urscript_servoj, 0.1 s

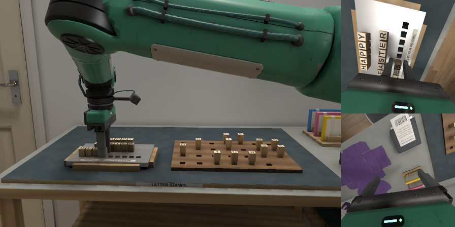R joints 106 8 -87 81 -75 97 -106, 574 64 246, 0 0 -100, 0 100 0, 110. L joints 50 110 -73 82 106 -71 76, 290 818 51, 0 -1 -100, -97 -24 0, 29. Torso joints 576. Base. Camera -357 418 320, 93 30 -22, 30 -95 -1
servoj([1.8471, 0.1411, -1.5264, 1.4164, -1.3119, 1.6920, -1.8440]) # right
rq_move(0) # right
servoj([0.8780, 1.9140, -1.2762, 1.4347, 1.8573, -1.2413, 1.3223]) # left
rq_move(188) # left
set_torso([0.576])
set_base([0.000, 0.000, 0.0000])

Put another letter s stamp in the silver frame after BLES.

servoj([1.8478, 0.1420, -1.5259, 1.4171, -1.3113, 1.6924, -1.8439]) # right
servoj([0.8898, 1.9330, -1.2332, 1.4625, 1.8451, -1.2897, 1.3469]) # left
set_base([0.000, 0.000, 0.0004])
